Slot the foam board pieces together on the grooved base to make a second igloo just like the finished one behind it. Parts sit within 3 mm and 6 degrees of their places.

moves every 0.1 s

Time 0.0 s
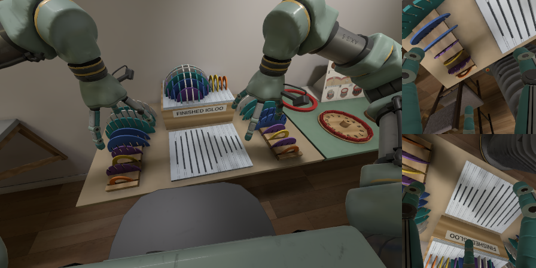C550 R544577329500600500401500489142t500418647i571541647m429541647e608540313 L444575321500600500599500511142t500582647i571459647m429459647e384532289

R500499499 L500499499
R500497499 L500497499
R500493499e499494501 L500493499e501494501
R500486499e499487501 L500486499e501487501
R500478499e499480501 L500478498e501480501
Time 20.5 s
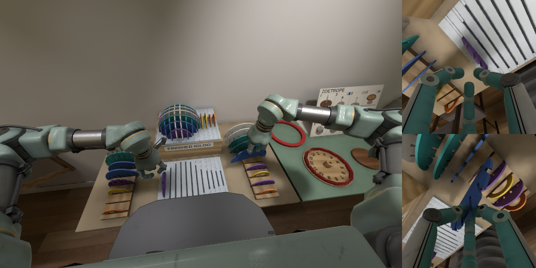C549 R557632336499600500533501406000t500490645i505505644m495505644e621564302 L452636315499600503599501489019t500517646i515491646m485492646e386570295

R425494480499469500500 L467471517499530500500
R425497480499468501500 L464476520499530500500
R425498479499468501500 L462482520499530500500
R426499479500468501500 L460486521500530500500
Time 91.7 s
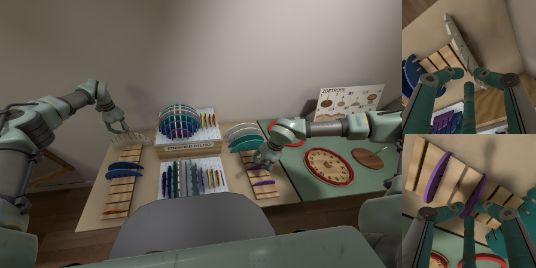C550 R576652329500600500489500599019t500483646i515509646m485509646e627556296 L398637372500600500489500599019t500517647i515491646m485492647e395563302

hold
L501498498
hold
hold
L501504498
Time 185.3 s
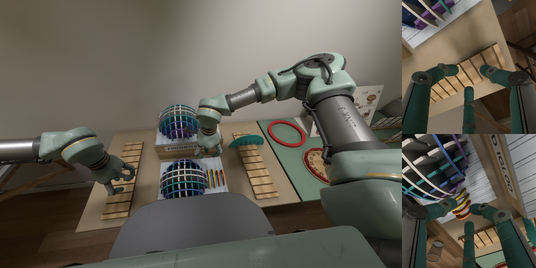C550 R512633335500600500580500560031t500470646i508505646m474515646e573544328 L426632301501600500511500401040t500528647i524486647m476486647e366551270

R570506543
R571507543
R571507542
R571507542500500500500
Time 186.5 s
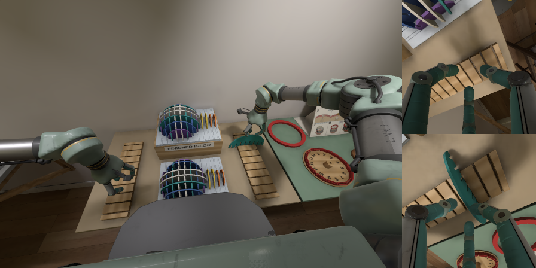C550 R572642372500600499581501559031t500470646i508505646m474515646e603551317 L426632301501600500511500401040t500528647i524486647m476486647e366551270

hold
hold
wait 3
R499499499
R498499498
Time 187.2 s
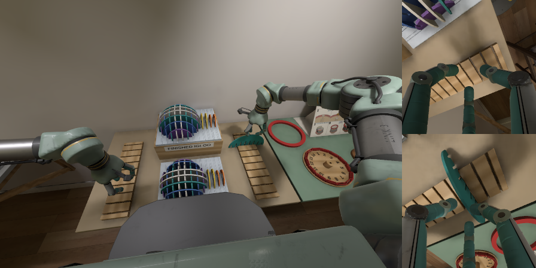C550 R572642373500600500581500559031t500470646i508505646m474515646e603552317 L426632301501600500511500401040t500528647i524486647m476486647e366551270

hold
hold
hold
hold
R501504499
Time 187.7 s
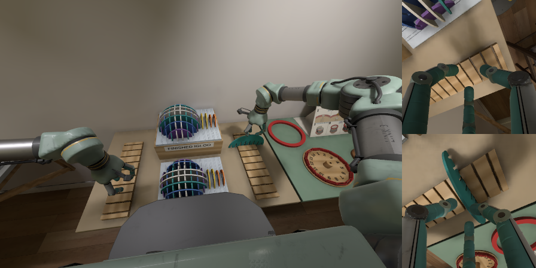C550 R572642372500600500581500559031t500470646i508505646m474515646e603552317 L426632301501600500511500401040t500528647i524486647m476486647e366551270

R501509498
R501516498
R501519499
R500517500
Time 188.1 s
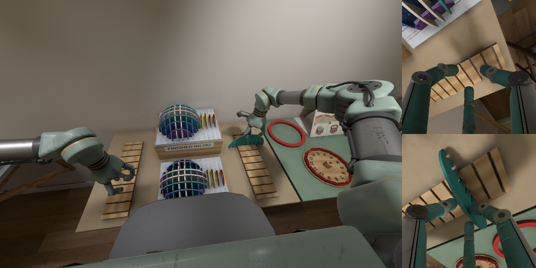C550 R572647372500600500581500559031t500470646i508505646m474515646e603555318 L426632301501600500511500401040t500528647i524486647m476486647e366551270

R500512500
hold
hold
R500499499
hold
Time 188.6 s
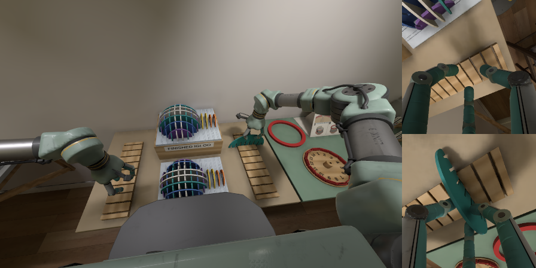C550 R572650373500600500581500559031t500470646i508505646m474515646e602557318 L426632301501600500511500401040t500528647i524486647m476486647e366551270

hold
Ri496497498
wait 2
Ri496498497
Ri496498497
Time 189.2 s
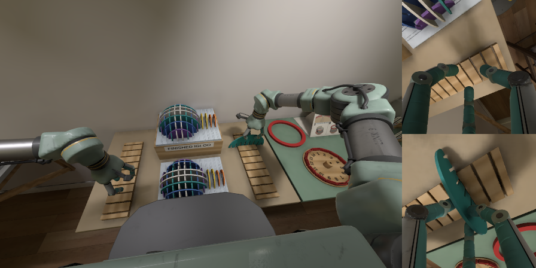C550 R572650373500600500581500559028t500470646i505503644m474515646e602557318 L426632301501600500511500401040t500528647i524486647m476486647e366551270

hold
Ri496498497
hold
Rt500500501
Ri496498497
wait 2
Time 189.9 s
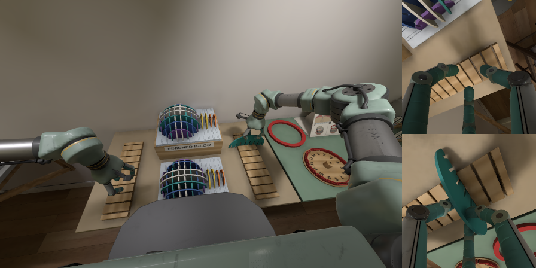C550 R572650373500600500581500559027t500470647i503502642m474515646e602557318 L426632301501600500511500401040t500528647i524486647m476486647e366551270

R500489499t500501499
R500478499
R500460499
R500446498
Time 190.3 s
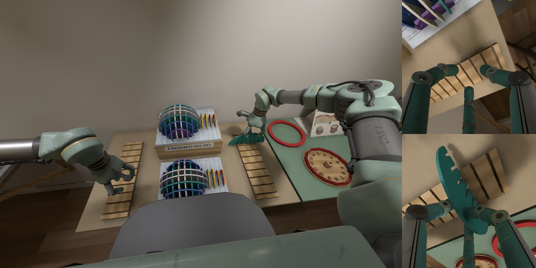C550 R572644373500600500581500559026t500470647i502501642m473515647e603553317 L426632300501600500511500401040t500528647i524486647m476486647e366551270

R497433497e503460494
R494427495e501457493
R485426490499500500500e496456494
R474430485498500500500
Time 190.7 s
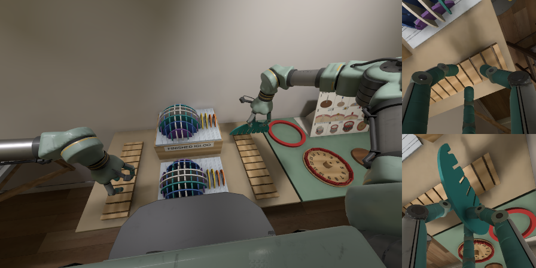C550 R570621372500600500581500559026t500470647i502501642m473515647e605539314 L426632301501600500511500401040t500528647i524486647m476486647e366551270

R459444478498499499500
R447459472497499499500
R438477466
R434488464497500500500
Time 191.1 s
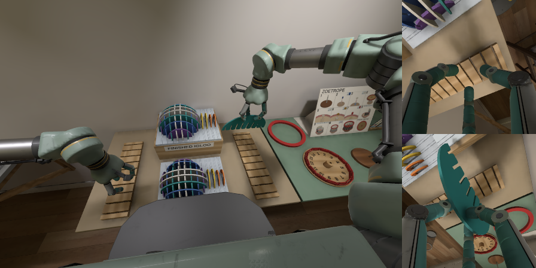C550 R554606364501600498580501560026t500470647i502501642m473515647e600529315 L426632301501600500511500401040t500528647i524486647m476486647e366551270

R432496463
R432498463498500500500
R432499463498500500500
R432499463498499500500
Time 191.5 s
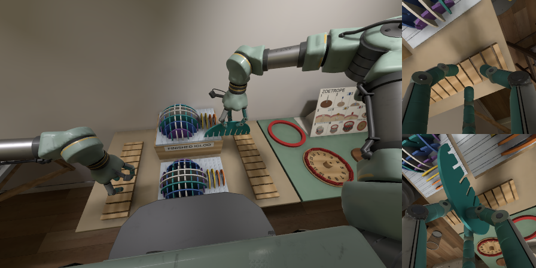C550 R531605352501600496580502560026t500470647i502501642m473515647e589526319 L426632301501600500511500401040t500528647i524486647m476486647e366551270

R431499463497499500500
R431500463e446498514
R431499463498500501500
R432499463498500501500
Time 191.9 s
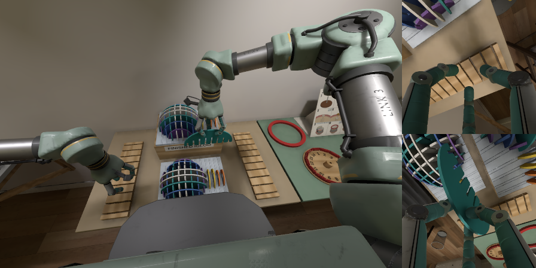C550 R508605340502600493580503560026t500470647i502501642m473515647e571525324 L426632301501600500511500401040t500528647i524486647m476486647e367551270

R434500463498500501500
R437503465498500500500
R447514470
R460525477499500501500
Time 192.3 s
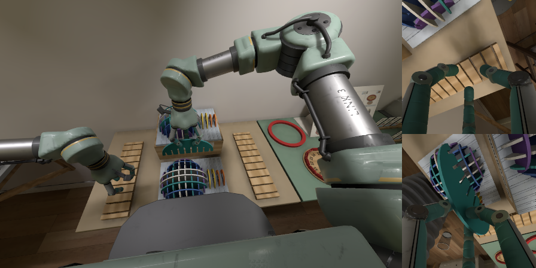C550 R486607329502600491580504560026t500470647i502501642m473515647e552527326 L426632301501600500511500401040t500528647i524486647m476486647e367551270

R476532486
R489531493499500501500
R497521497
hold
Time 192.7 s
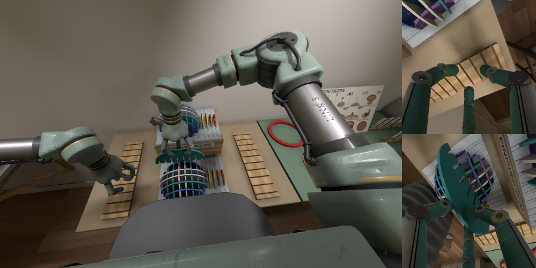C550 R480617326502599490580505560026t500470647i502501642m473515647e546534328 L426632301501600500511500401040t500528647i524486647m476486647e367551270

hold
hold
R501499498
hold
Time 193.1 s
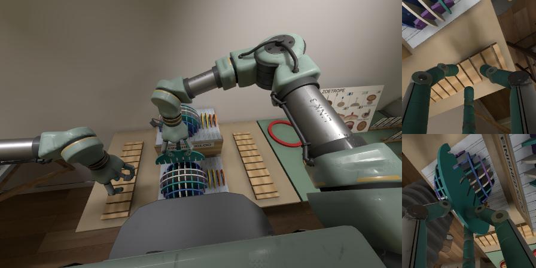C550 R480618326501599490580505560026t500470647i502501642m473515647e545535328 L426632301501600500511500401040t500528647i524486647m476486647e367551270

R502500500498499500500
R502502501493499499500
R502504502491499498500
R502506501
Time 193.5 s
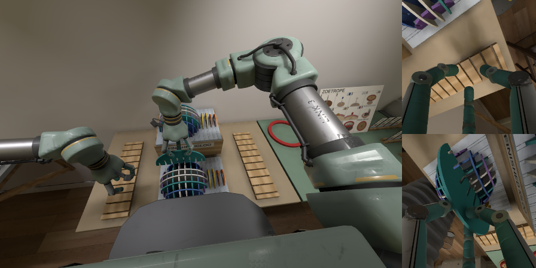C550 R480619326503599484579508561026t500470647i502501642m473515647e545537328 L426632301501600500511500401040t500528647i524486647m476486647e367551270

R501510500497500499500
R501517499
R501523498
R502527499
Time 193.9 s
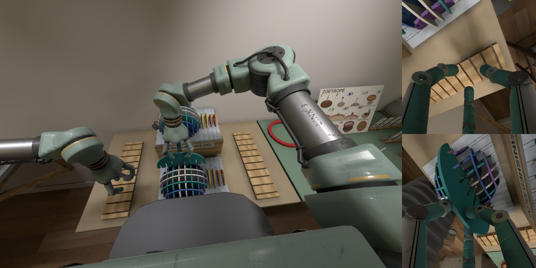C550 R480624326504598481579509560026t500470647i502501642m473515647e544541329 L426632301501600500511500401040t500528647i524486647m476486647e367551270

R502527500
R502528499
R501528499
R501528499
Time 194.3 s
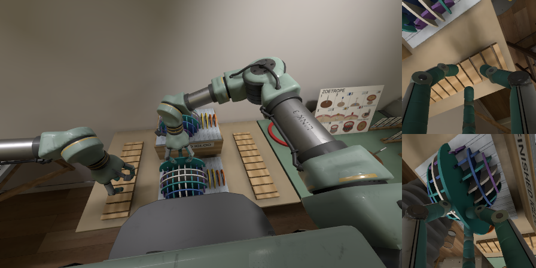C550 R480634326504598481579509560026t500470647i502501642m473515647e543548330 L426632301501600500511500401040t500528647i524486647m476486647e367551270

R501528499
R501528499
R501525499
R501518499
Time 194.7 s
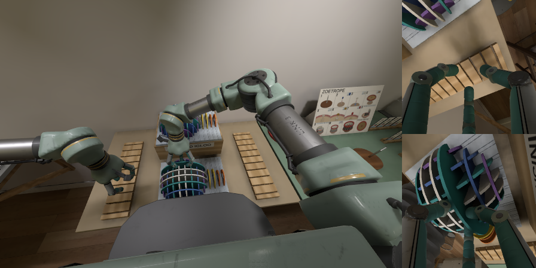C550 R480643326504598481579509560026t500470647i502501642m473515647e541554330 L426632301501600500511500401040t500528647i524486647m476486647e367551270

R501510499
R502504499
hold
hold
Ri504502502
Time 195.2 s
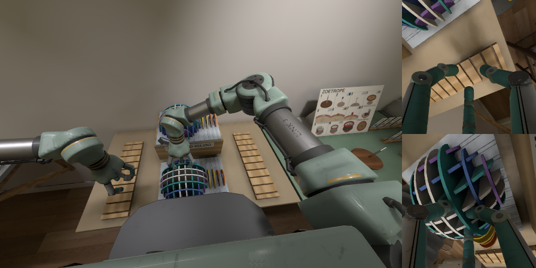C550 R480646326504598481579509560026t500470647i502501641m473515646e541556330 L426632301501600500511500401040t500528647i524486647m476486647e367551270

hold
Ri504502502
Ri504502502
Rt500499500
